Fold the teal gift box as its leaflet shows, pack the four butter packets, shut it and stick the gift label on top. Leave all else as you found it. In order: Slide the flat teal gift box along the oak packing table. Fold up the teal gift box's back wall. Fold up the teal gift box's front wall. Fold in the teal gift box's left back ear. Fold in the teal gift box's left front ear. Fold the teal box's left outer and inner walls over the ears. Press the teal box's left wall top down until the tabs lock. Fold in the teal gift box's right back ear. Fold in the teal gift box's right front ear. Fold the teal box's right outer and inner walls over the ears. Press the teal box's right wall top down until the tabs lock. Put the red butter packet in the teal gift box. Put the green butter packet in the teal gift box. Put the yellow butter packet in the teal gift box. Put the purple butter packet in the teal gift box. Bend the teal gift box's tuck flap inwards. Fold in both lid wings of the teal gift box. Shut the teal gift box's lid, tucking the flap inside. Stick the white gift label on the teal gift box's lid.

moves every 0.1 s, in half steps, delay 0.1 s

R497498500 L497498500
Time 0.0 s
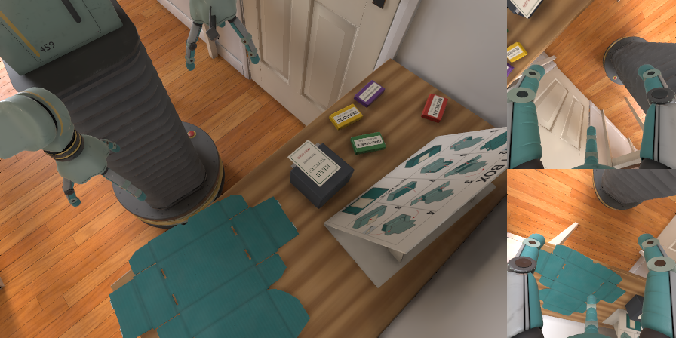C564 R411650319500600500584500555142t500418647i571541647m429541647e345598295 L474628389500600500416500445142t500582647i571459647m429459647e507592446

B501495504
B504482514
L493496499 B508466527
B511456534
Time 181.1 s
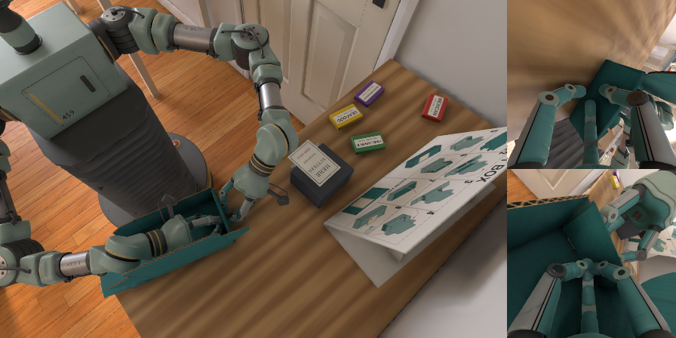C564 R464693307579546541560455434000t500494645i498504643m491498646e348677282 L472693312449571451518453414021t500522648i516491646m489491645e488648410

Lt500499500m461494507
Lt500498500m460494507
Rt500526483 Lt500497499m459493507
Lt500496499m458493507
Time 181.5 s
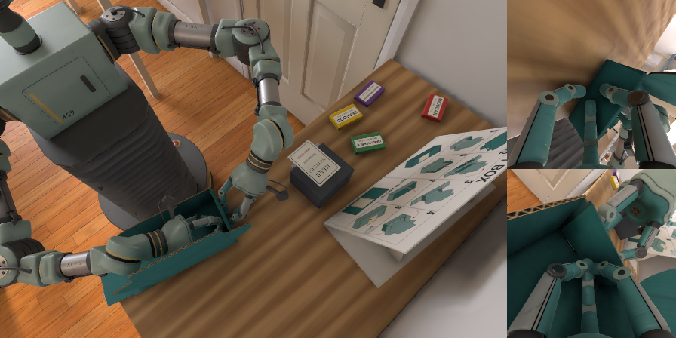C564 R465693306579546541560455434000t500494645i498505643m491498646e348677283 L472692312453570447524452416021t500523648i516491646m489492645e489647413

Lt500496499m457493507
Lt500496499m456493506
R497496500500500500500 L497496500500500500500t500496499m455493506
Rm535487470 Lm454493506
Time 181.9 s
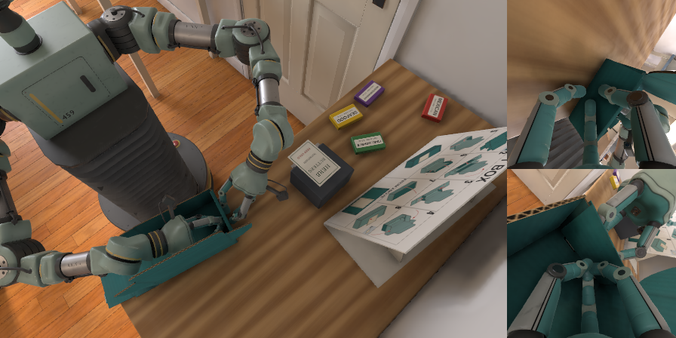C564 R465693306579546541560455434000t500494645i498505643m491498646e348677283 L472693312453570447524452416019t500521647i516491646m490492644e489647413

Ri478481476 Lm454493506
Rt500524482i479481476 Lm467495502
Rm534487470 Lt500502501m480502500
Rt500519486i484483481m530490476 Lt500504501m492508499
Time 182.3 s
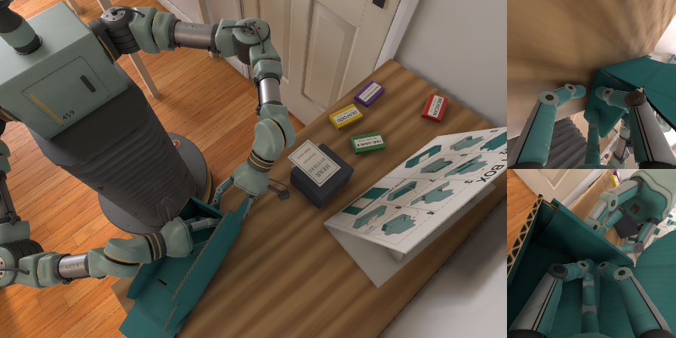C564 R464693305578546541561455434000t500496645i497506642m491499647e348676282 L473693313452570447524452415039t500515645i516491646m454481652e489647414

R511498518500500497500t500513491i491487489m523494484 L478500492500500500500t500496498i490506495m494494498
R526494531501502493500t500520486i483481480m531488474 L456504483502502501500t500486492i478513486m513500497
R534492537t500522484i479480477m534486470 L446506480502504501500t500478486i470518476m530509493
L453504481t500485490i478513482m528515492
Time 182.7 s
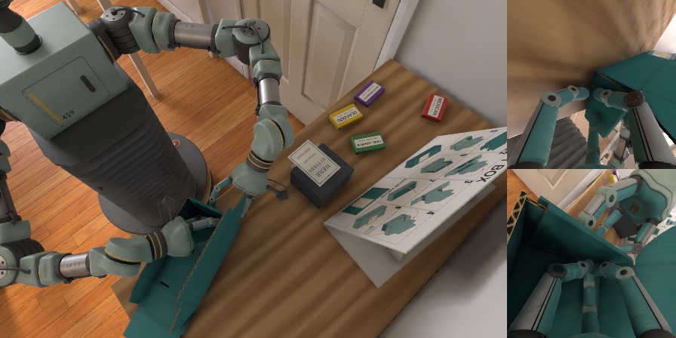C564 R466693306580545540559454434000t500497643i498507642m491500646e349677283 L471693312451570448523453415023t500505640i505495641m460475650e489648413

R521494534t500521486i479478478m534485471 Lt500490494i483514485m523517491
Lt500494497i487513489m508511495
Rm535484471 Lt500500501i492513493m494503501
R509494532503496497500 Lt500504503i496511496m484496505
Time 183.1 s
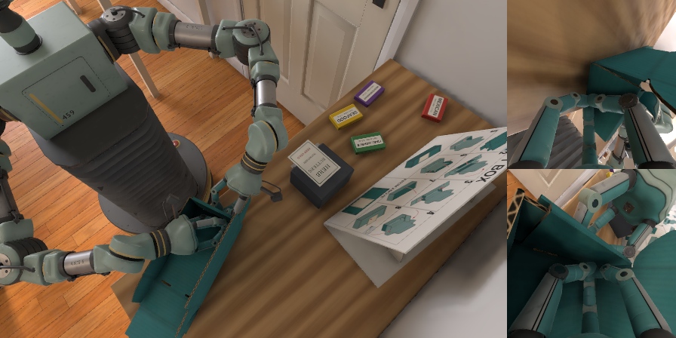C564 R467692306581545539558454433000t500501641i495510641m491500646e350677283 L468693312451569447524452416003t500500637i501490640m486486641e489648414

Rt500515490 Lt500507504i500509498m480493506
Rt500513492i486475483 Lt500510505i502508500m479493505
R509496532t500510495i491478488m531491478 Lt500512506i505505502m479493504
R509500532t500506497i495481492m527494483 L482502484t500513506i505504502m482495502
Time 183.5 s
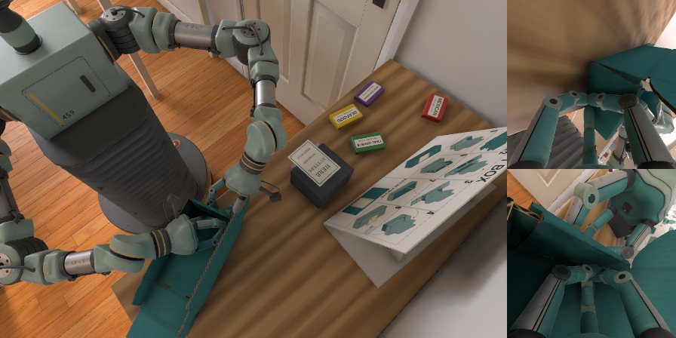C564 R468692306581544538557453433005t500505640i488510638m491495645e350677283 L468693312451569447524452415014t500501638i504491642m473479645e489648414

R508506533t500502500i501483497m522498489 L485504484t500510505i501506499m490499501
R508510533t500498501i505486500m517500493 L483506483t500506503i494508495m501506500
R508514533t500494504i510489504m512503497 Lt500501500i486512489m512512497
R508516533 L482504484t500497498i482514486m518515495
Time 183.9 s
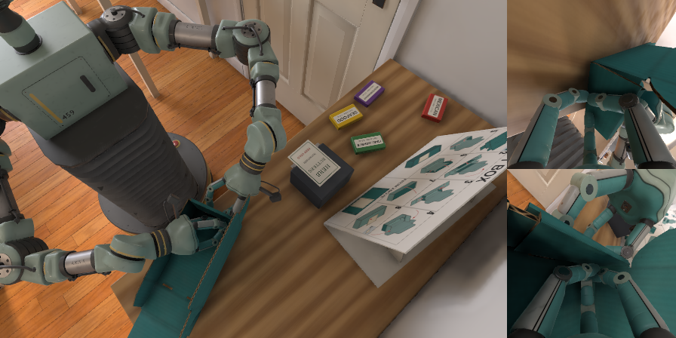C564 R468693306581544538557453433004t500505640i489511640m491495645e350677283 L468694312451569446524452416020t500501638i507493643m465475646e489649414

R508518533 Li483514486
L482502484t500498499i486513488m507509498
Lt500502501i490511491m495501502
Lt500506503i494509495m487496504
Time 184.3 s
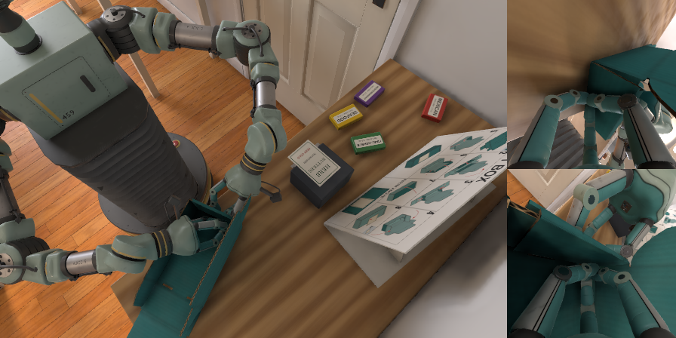C564 R468694306581544538557453433004t500505640i490511641m491495645e350678284 L468695312451568446526452416006t500500638i505492642m481485642e489650414

Lt500509504i498507497m483494504
Lt500511505i501505499m480492504
Lt500512506i502504500m481494504
Lt500511505i501504499m487497502
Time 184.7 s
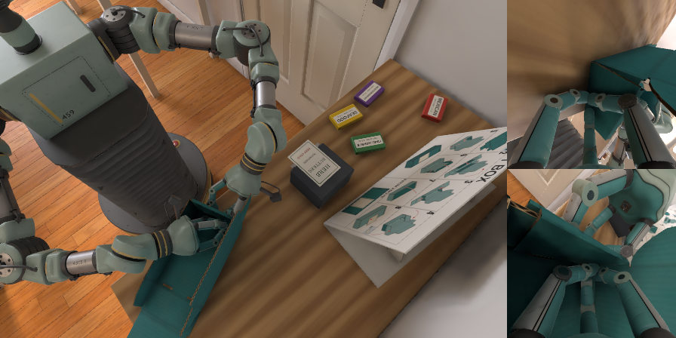C564 R468694306581544538557453433004t500505640i490512641m491495645e350678284 L468695312451569446525452416014t500501639i506492643m473480645e489650414

Lt500507503i496506496m496503501
R506510529 L483496486t500504502i491509493m504507499
R503506524 L487492494t500502500i489510491m508509498
R503502518 L492490501t500501500i489510491m509510498
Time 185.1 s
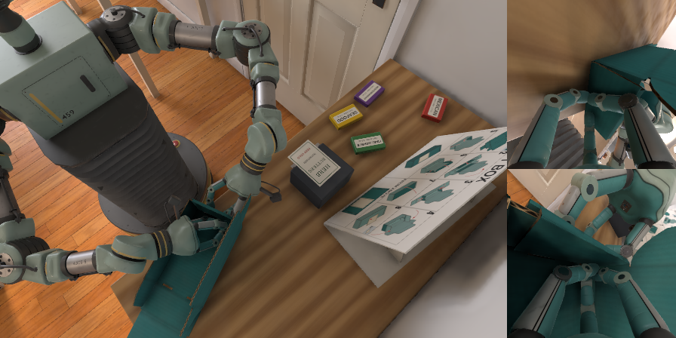C564 R468694306581544539557453433004t500505641i490511641m491495645e350678284 L468695312451569446525452416016t500501639i506493643m469478645e489650414

R500498513 L495486509m506508499
R498496506m511504497 L498484514t500502501i490509492m501504500
R494492498 L503484518t500502501i492508493m497501501
R492490488t500497502i507488501m513504496 L506488521t500503502i494507495m494498502
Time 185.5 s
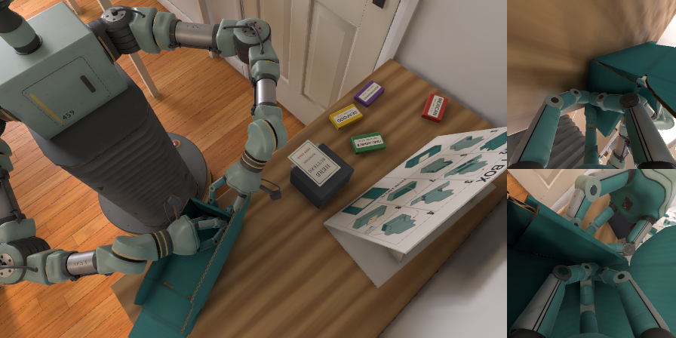C564 R468694306580544540558454433003t500503642i491510641m491494646e350678284 L468694314451569447523452415012t500503639i505494642m474484645e489649415

R492486482t500499501i506488500m514504495 L509490523t500503502i495506496m494497502
R492488485t500498502i507489502m513505496 L506492521m496498501
Ri507490502 Lt500501501i494505495m499499500
Lt500499500i492506494m502501499
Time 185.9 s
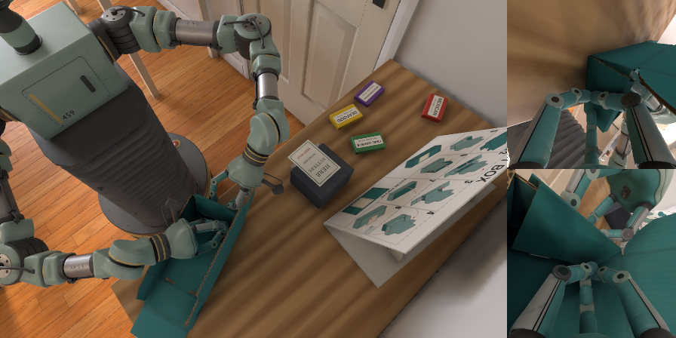C564 R467692304580543541559454434002t500502643i491509641m490493646e350677283 L470692318451570448522453415017t500506640i506496643m468482646e490648418

Rt500499501 Lt500498499i491506493m504502498
Ri506489501m514505496 Lt500499500i492505494m501501499
Rt500500501i505489500m515504495 Lt500506503i500501499m491494501
R497500503t500499501i506489501m514505496 L497498497t500511505i507497503m482490502
R496502502t500495503i511493504m509508499 L497500492
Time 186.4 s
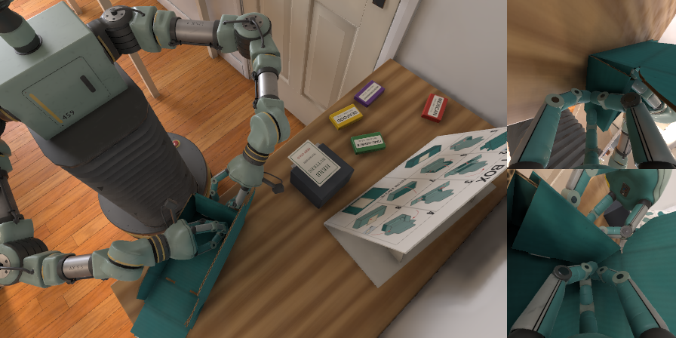C564 R467692304580543541559454433002t500502643i491509641m490493647e350677283 L470692318451570448522453415020t500508641i506495642m466480646e490647418

R494500498t500494503m508508499 L500500497t500502501i499501499m498499500
R492494493t500496501i508492502m511506497 L503496505t500490495i485509490m518510497
R494492492t500496501m512506497 L504494511t500481488i475515479m532518491
Rt500494502i509494503m510507498 Lt500483489i479512482m528516491
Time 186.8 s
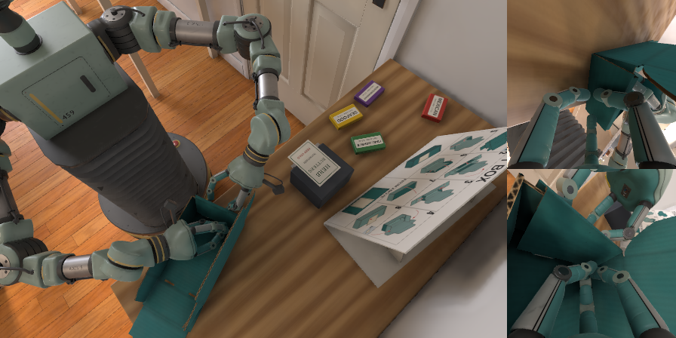C564 R466692303580543541559454433001t500501643i492509642m490493647e349677283 L470692318451570448522453415019t500508642i503497640m466480646e490648419

Rt500495502i508494503m511507497 Lt500491494i489509491m510506497
Rm511507497 Lt500515507i518494509m494497506
Rt500495502 Lm498499507
Ri508495502 Lt500511505i514496507m495497504
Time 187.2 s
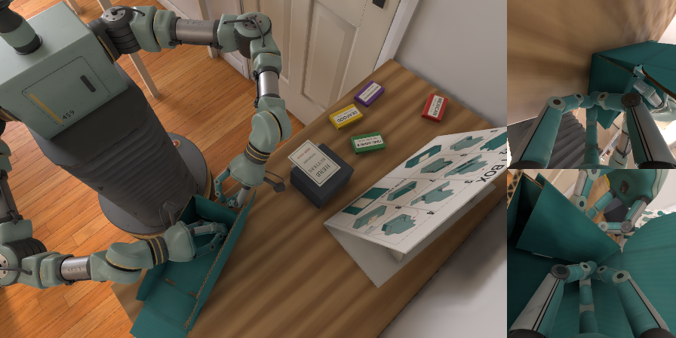C564 R466692302580543541559454434001t500501643i492509642m490493646e349677283 L471692318451570448522453415006t500508641i500495639m482490642e490647419

Lt500505502i508497503m501500502
Rt500494503i508496503 Lt500503501m504502500
Lt500503501
Ri508497504 Lt500503501
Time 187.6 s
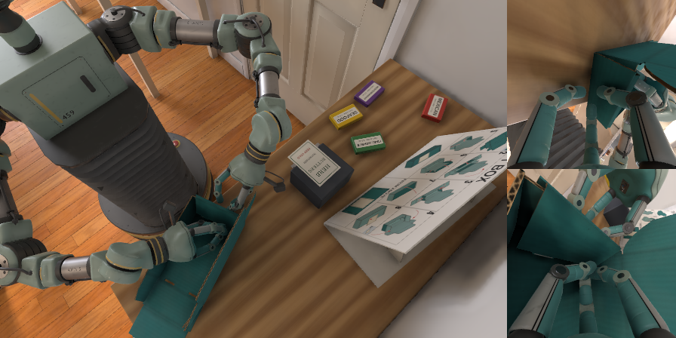C564 R466692302580543541559454434001t500500642i492509641m490492646e349677283 L471692319451570448522453415023t500518646i516490646m481489647e490647419

Rt500493502 L496496499
Lt500502501i500501500
hold
Ri508498503
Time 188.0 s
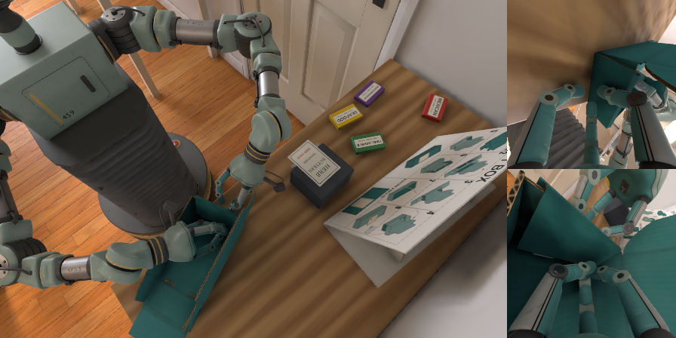C564 R466692302580543541559454434001t500499642i492508642m490492646e349677283 L471692318451570448522453415022t500519646i516490647m483490646e490647419

Rt500494503
Rt500493503
hold
R499498504i507499504
R501498511 L496496499t500503501
R504498517t500493503
R506496521i507500503
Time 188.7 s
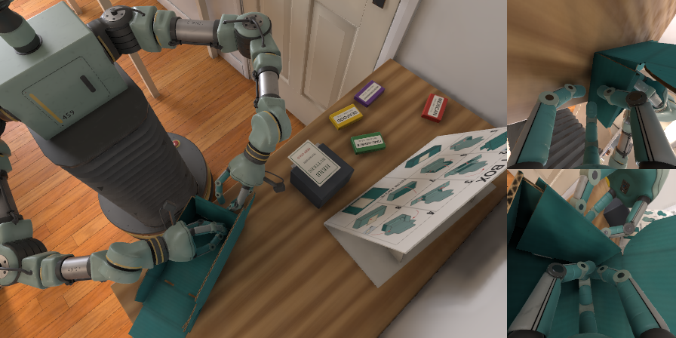C564 R466692303580543541559454433001t500498641i492508641m489492646e349677283 L470692318451570448522453415022t500519646i516491647m483490646e490647419

R506496521i507500503m512507498
R504496517500498500500 L498498499t500504502
R501496514
L498498496t500506503
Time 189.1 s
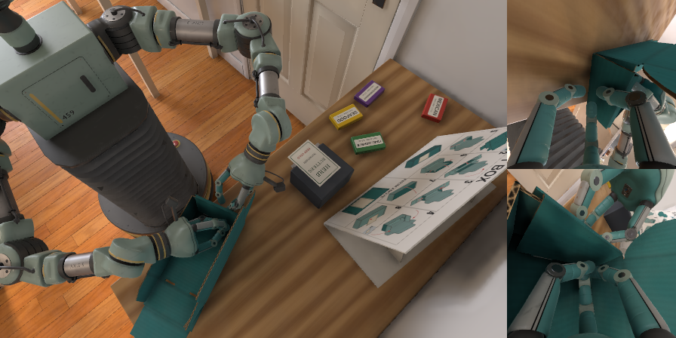C564 R467692305580544540559454434002t500498641i494509642m489492647e350677283 L471692318451570448522453415020t500517645i516491647m483490646e490647419

Lt500507503
L497498495t500508503
R498496509i504499502 L497498495
L498498496t500509503
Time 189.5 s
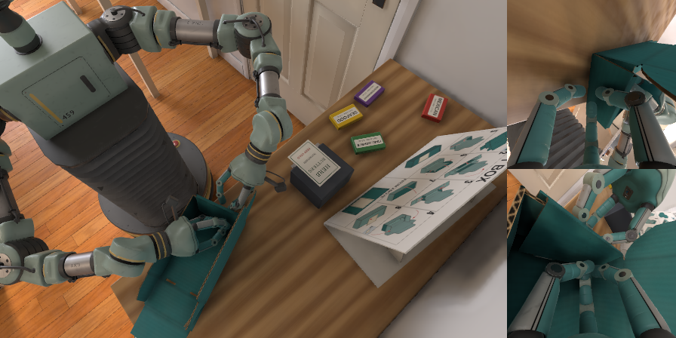C564 R468692305580544541559454434002t500497642i496509643m488493647e350676283 L471692318451570448522453415020t500516645i516491647m483490646e490647419

L498498496t500510504
R496496507 L498498496t500511504
Lt500511504
Rt500499502i500495500m516502494 L497498495t500511504
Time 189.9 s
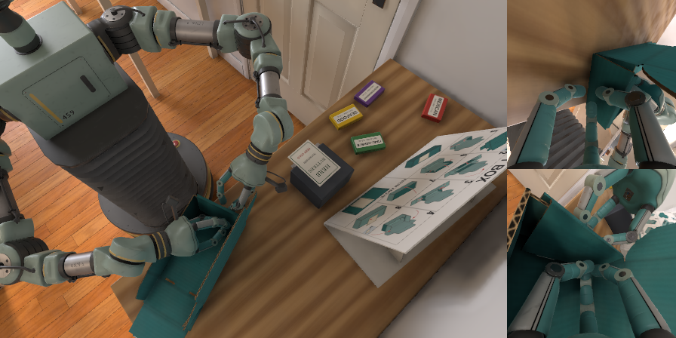C564 R467692305580544541559454434001t500496642i497509643m488495648e350676283 L472692318451570448522453415020t500517646i516491647m483490646e490647418

Rt500501502i500494499 Lt500511504
Ri500493499 Lt500512504
Rt500501502
Rt500501501i501492499 Lt500512503
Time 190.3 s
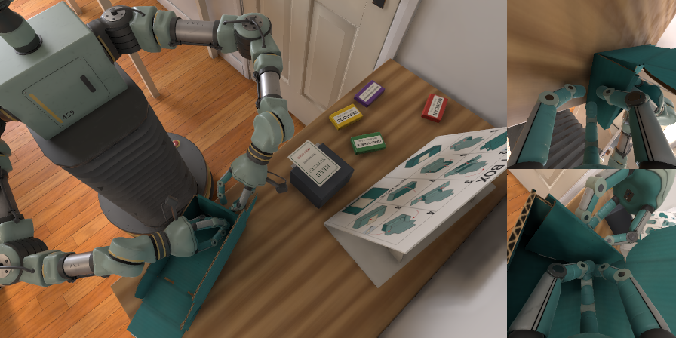C564 R467692305580544541559454434000t500498643i496509644m489497648e350676283 L472692318451570448522453415021t500517646i516491647m483490646e490647418

Rt500501501 Lt500512503
Rt500501500i501490498
R499498510500500500500t500501501
R501496508498500506500t500502501
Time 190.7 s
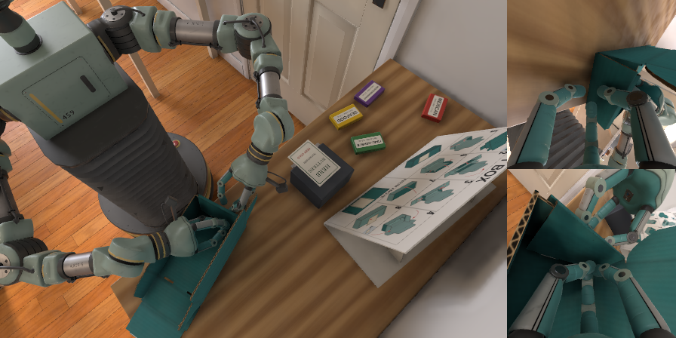C564 R467692305580544541559454434000t500499643i496509644m489498649e350676283 L472692318451570448522453415022t500519646i516491647m483490646e490647418

R499496507493500515500 Lt500511504
R502494507489500522500
R503494508486500525500t500501500i500488498 L493498496500502500500
R502496510488498524500t500501500i499487497m516498492
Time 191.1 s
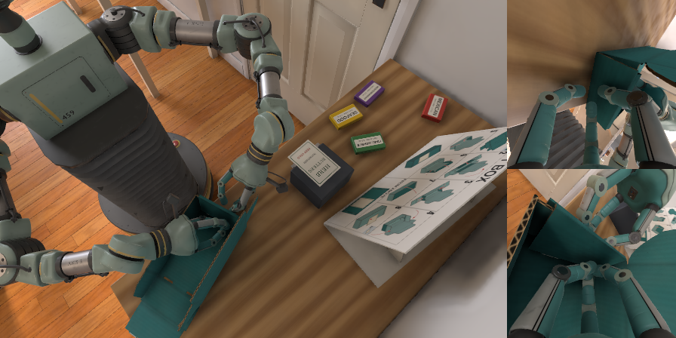C564 R467692305576552538563456436000t500501643i496511644m489499649e352672282 L472692318451570448523453415022t500520647i516491647m483490646e490647418

R501496511490498521500t500502500i499486497m517498492 L494496495t500509503
R498498511494498513500i498486496m517497491 L497496495
R497498510496500507500t500502499 L498496493t500509503
R495500512t500501500i500487497m516498492 L499496492
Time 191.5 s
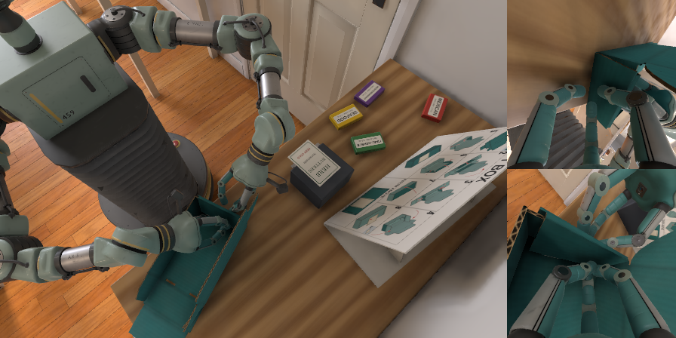C564 R467692305570562535567460438000t500501643i496511645m489499649e356664282 L472692318450570449522453414022t500519646i516491647m483490646e489647418

R495498512t500498501i503489499m513500494 Lt500509503
Rt500496502i505490500m511501496 L500496494
Rt500495502i505491500
Ri504491500
